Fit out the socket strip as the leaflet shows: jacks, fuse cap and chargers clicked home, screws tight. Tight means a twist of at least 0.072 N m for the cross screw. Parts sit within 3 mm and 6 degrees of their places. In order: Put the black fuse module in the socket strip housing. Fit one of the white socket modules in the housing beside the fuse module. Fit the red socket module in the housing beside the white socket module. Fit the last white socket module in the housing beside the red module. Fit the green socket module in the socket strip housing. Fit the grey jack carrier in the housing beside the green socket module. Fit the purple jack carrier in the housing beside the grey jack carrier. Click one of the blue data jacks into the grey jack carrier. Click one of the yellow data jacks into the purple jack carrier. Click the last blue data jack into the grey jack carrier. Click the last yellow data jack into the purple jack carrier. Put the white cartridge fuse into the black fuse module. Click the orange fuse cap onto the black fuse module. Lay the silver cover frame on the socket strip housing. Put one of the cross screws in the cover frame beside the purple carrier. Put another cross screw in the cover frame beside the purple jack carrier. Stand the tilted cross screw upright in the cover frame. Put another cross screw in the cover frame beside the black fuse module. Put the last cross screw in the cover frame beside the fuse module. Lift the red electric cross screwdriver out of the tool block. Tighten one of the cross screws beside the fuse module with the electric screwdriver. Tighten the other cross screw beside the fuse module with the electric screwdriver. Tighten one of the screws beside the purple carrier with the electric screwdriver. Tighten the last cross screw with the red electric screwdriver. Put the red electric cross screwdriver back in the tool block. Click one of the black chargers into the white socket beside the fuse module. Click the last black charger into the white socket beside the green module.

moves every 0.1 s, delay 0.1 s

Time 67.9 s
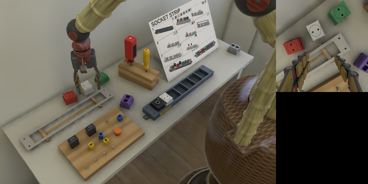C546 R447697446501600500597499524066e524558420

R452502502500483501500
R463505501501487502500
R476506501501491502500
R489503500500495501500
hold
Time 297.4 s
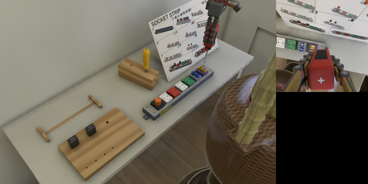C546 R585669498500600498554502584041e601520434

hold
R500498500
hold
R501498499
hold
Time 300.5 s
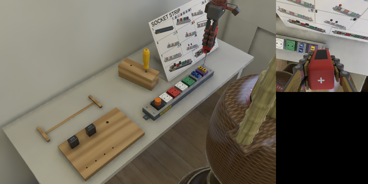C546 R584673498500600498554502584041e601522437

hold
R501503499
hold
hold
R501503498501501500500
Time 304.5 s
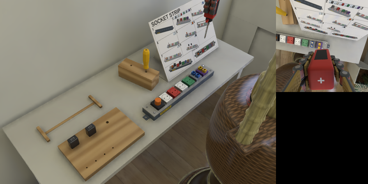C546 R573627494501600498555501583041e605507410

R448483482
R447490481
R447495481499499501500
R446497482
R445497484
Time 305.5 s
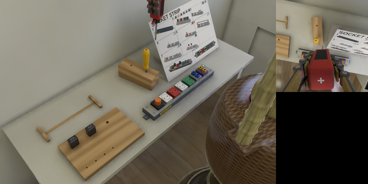C546 R515623481502600497555501584041e583511417

R454515514
R462529514
R474542511
R484549507
R492552503
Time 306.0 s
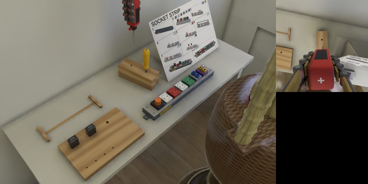C546 R496641488502600497554502584041e566523429

R496549501
R499539500
R500528500
R501513499500499501500
hold
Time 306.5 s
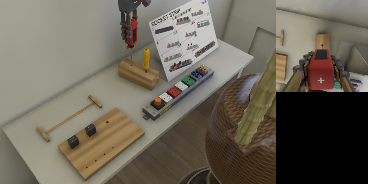C546 R495660488501600497554502584041e560531434

hold
hold
R501498500
hold
R502497500
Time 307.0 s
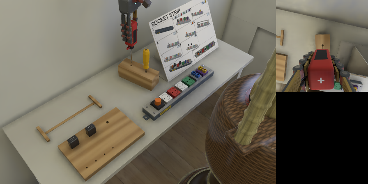C546 R495660488501600497553502585041e560531434

R502496499
hold
hold
hold
R501503500
R501507500500501501500
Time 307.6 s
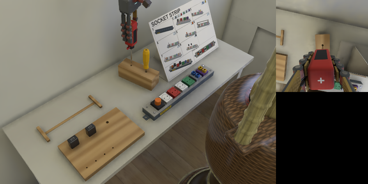C546 R495660488501600497553502585041e560531434

R501510499
R501510499
R502512499
R502513499
R501515499
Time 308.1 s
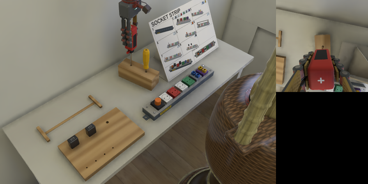C546 R495667488500600497554502584041e558534436

R501517499
R501519500
R502518499500500500500
R502512499
R502508499
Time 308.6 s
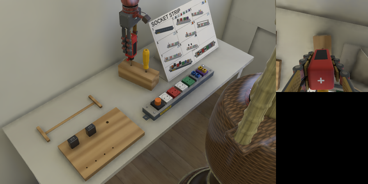C546 R495677488500600497554502584041e555539438

hold
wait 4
R502497499
hold
hold
R502498499500500500512
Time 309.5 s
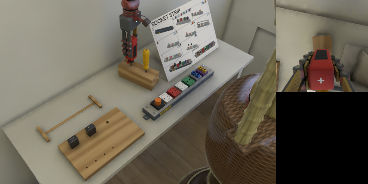C546 R495680488500600498554502584041e554540439

hold
hold
hold
hold
hold
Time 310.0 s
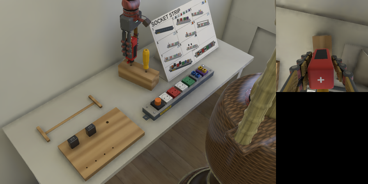C546 R495680488500600498554502584054e554540439

R501492499
R502480499
R502465499
R502455499
R501455499
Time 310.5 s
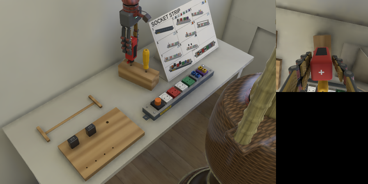C546 R495673488500600498554502584054e557536437

R501464499
R498476493499497499500
R492484483500492499500
R488490470500488500500
R484492460500484500500
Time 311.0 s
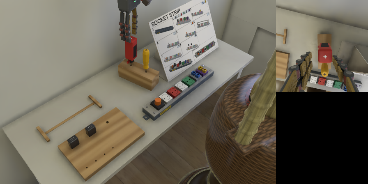C546 R493656483501600498547502588054e560528429

R482494456500482500500
R482496455500481500500
R482498455500481501500
R481497455500481501500
R481498454500481500500
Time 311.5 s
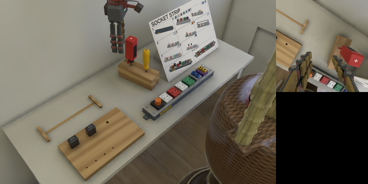C546 R483654462501600499518501598054e558526420

R481498454499481500500
R481499454499481501500
R482498455499481501500
R482498455500481501500
R482499455500481501500
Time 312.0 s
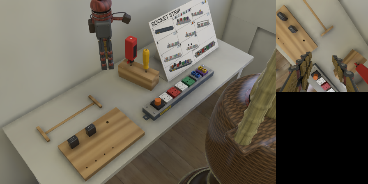C546 R473654437501600500482501598054e553525409

R482504454499481500500
R481510454499481500500
R481519457499482501500
R484529460499484501500
R487537466500486501500
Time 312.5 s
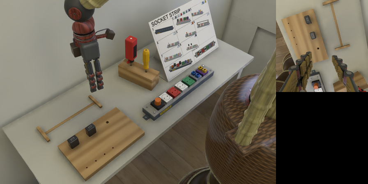C546 R461661411501600500446501584054e543531398

R490544473500489501500
R494549482499492501500
R497550489499495501500
R499544494
R501533497
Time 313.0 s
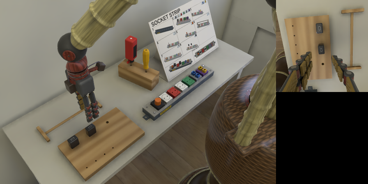C546 R456686400502600500433501574054e531546394

R502520500500500502500
hold
hold
R501498500
hold
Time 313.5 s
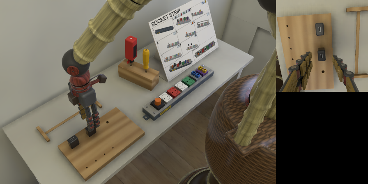C546 R456694400500600500433500574054e529549394

hold
hold
R501498500
hold
R501498500
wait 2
R501501499500500500488
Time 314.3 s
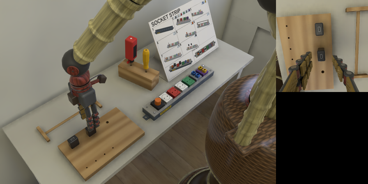C546 R456694400500600500433500574054e529549394

R502503499500499500500
R502505499
R502506499500499500500
R502511498500499500500
R502516499
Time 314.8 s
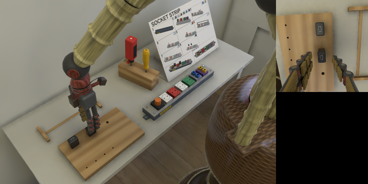C546 R456698399501600500432501573046e527552394

R502519499
R501518500500499501500
R502510500
R502502500
R501497499
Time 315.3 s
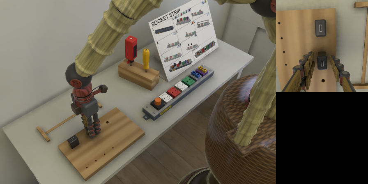C546 R456706399500600500431500573042e524557394

hold
hold
hold
R501498500500500500472
hold
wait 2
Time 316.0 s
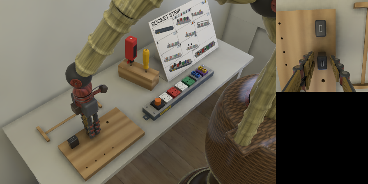C546 R456706399500600500431500573039e524557394

hold
hold
hold
hold
hold
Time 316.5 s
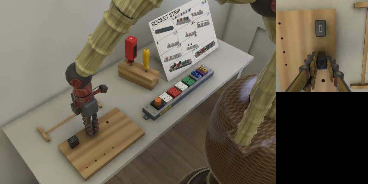C546 R456706399500600500431500573023e524557394

hold
R501494500
R501486500
R501478500
R502473499
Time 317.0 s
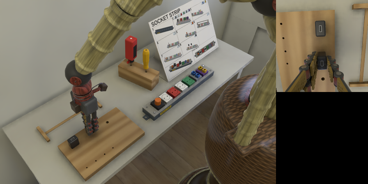C546 R456701399500600500431500573023e526553394

R505472501
R509473505
R519478513
R532484521
R541489527
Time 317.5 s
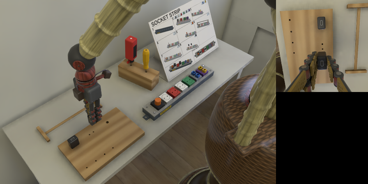C546 R462691403500600500431500573023e532545396

R544492529
R544495530501500499500
R545497530
R545498529
R545498529
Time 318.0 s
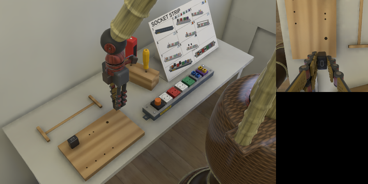C546 R487688421500600500431500573023e548534405

R546498530
R546498529
R546499528
R546499528
R546498526
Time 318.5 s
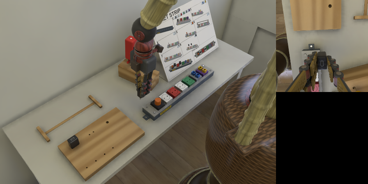C546 R512688437499600499431500573023e560529414

R546498522
R542500514
R536503505
R527508498
R516514497
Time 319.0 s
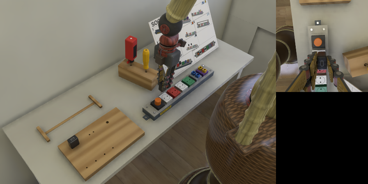C546 R531689443499600500431500573023e569526418

R508514498
R503507500
hold
hold
hold
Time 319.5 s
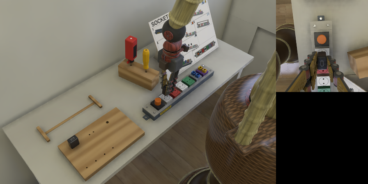C546 R533694442500600500431500573023e567529419

hold
hold
R500501501
R501503501
R501503501
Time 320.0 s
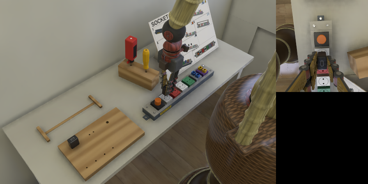C546 R533695443500600500431500573023e567529420

R501502500
R502502499
R502503499
R502504499
R501504499
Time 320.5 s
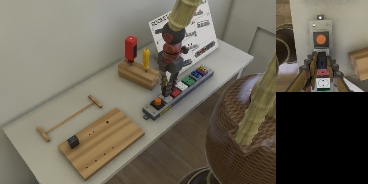C546 R533697443500600500431500573023e565531421

R501503500
R501504500
R501505500
R501506500
R501505500
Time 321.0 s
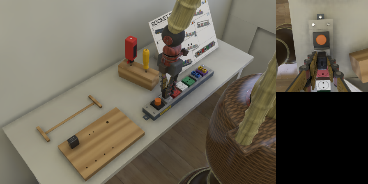C546 R533699443500600500431500573023e564533422

R501506499
R501507499
R501508500
R501509500
R501508500
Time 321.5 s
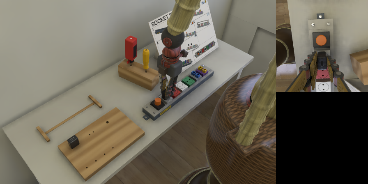C546 R533701443501600500431501573023e562534423

R502508499501501501500
hold
R501506500
R501503500500500500500
R502501499
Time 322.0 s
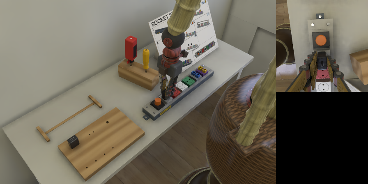C546 R533701443500600500432500573023e562534423

R502498499
hold
R501497499
hold
hold
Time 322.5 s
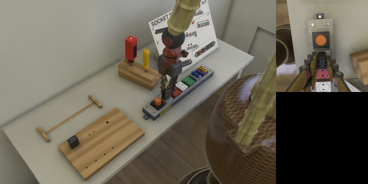C546 R533701443500600500432500573023e563534422

R501497500500500500519
hold
hold
hold
hold
R502498499
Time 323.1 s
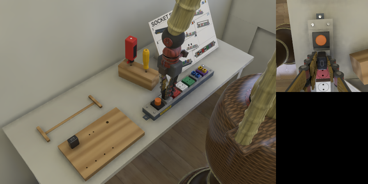C546 R533701443500600500432500573029e563533422

hold
hold
R501497500
R501488500
R500479499
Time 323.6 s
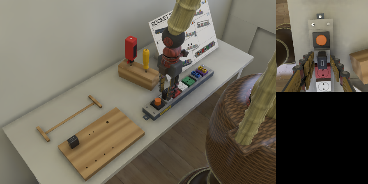C546 R533700443500600500432500573042e564532422

R497478497
R491483492
R478488485
R466492479
R460495474
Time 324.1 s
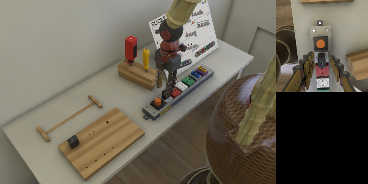C546 R528692440500600501432499573042e566528416

R457496472
R455497471499501501500
R456498470
R456498471
R455498471
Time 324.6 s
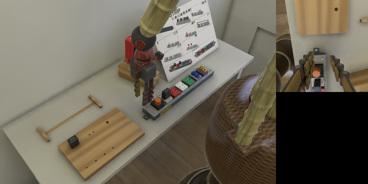C546 R502690423501600501432500574042e552532406

R456499471
R456499471499501501500
R456499471
R456499471
R455498471
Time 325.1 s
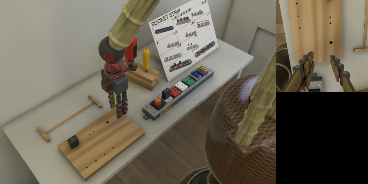C546 R478690408501600501433500574042e540539398

R456499471
R456499472
R457500472
R458501473
R462504475500501501500
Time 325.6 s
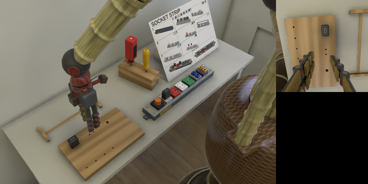C546 R453691393501600500433500574042e527550389

R471505481
R482506488
R493503494
hold
R501497500
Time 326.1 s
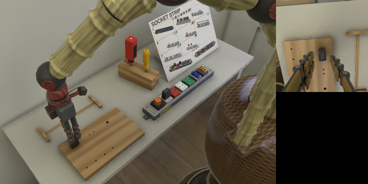C546 R442694385501600501434500575042e522557386

hold
R501500500
R501507500499498500500
R502513501499497500500
R502518501
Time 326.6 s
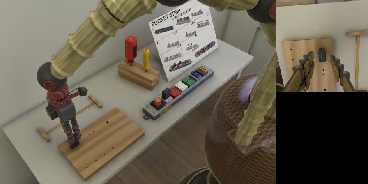C546 R441695385500600500433500574042e521557387

R502518500500499501500
R502517500
R502512500
R502506500
hold
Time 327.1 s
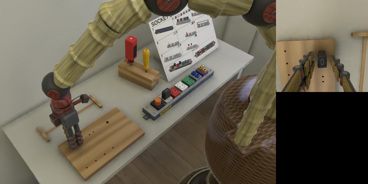C546 R442706386500600500431500573042e518564387

hold
R501498499
R501498499500500500472
hold
R501498500
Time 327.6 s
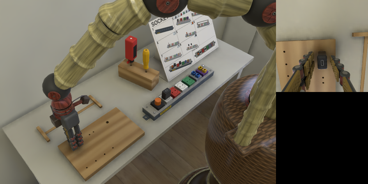C546 R442706386500600500431500573042e518564387

hold
hold
hold
hold
hold
hold
